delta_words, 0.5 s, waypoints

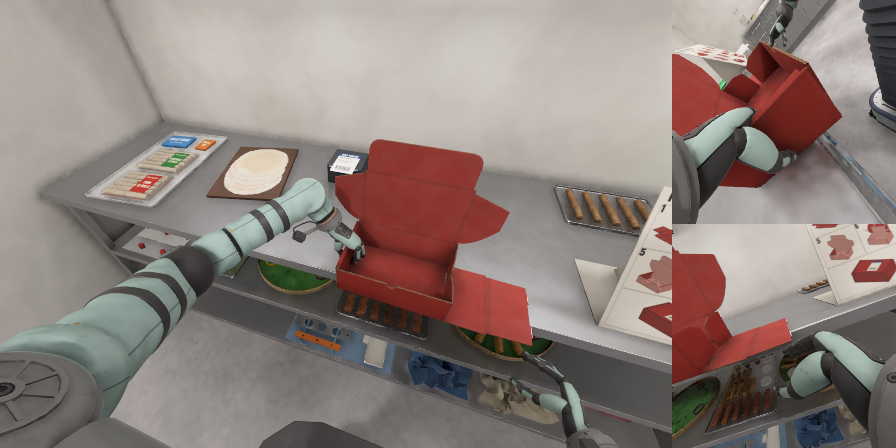R 339 583 175, -62 43 66, 73 0 68, 45, tips 5 28 103, 17 85 106, 4 87 105. L 21 564 441, 0 100 0, -95 0 31, 3, tips 12 -32 103, 18 -47 104, 3 -49 104. Base. Head 19 41. Camera 1442, -1 70 71, 100 2 0

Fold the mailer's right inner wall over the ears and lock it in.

R up 9 away 52 cw 1 tipright 1 close 1t500500500i501503499m500500500 L left 3 down 12 near 1 tipaway 0 close 3t506468480i498519490m501508496 B500500500 E499500
